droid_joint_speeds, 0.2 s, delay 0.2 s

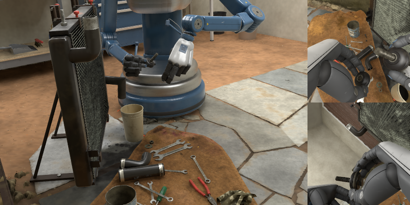R joints -5 13 -38 100 48 19 38, 610 89 488, 46 88 7, 85 -46 26, 44, tips 21 34 176, 33 100 178, 9 99 177, -14 61 79, -31 59 72. L joints 20 46 -37 115 46 -68 57, 611 184 425, -23 -42 -88, -96 -4 27, 36, tips 21 -38 176, 33 -95 178, 9 -95 177, -14 -61 79, -31 -60 72. Torso joints 36. Camera 2071 504 942, -88 -24 -40, -24 97 -6

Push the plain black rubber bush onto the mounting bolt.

[0.00, 0.00, 0.00, 0.00, 0.00, 0.00, 0.00, 0.79, 0.006, 0.000, 0.000, 0.004, -0.005, 0.000, 0.000, 0.000, 0.000, 0.000, 0.000, 0.000, 0.000, 0.000, 0.000, 0.19, 0.00, 0.26, 0.16, 0.24, -0.55, 0.72, 0.85, 0.000, 0.000, 0.000, 0.000, 0.000, 0.000, 0.000, 0.000, 0.000, 0.000, 0.000, 0.000, 0.000, 0.000, 0.000, 0.000]
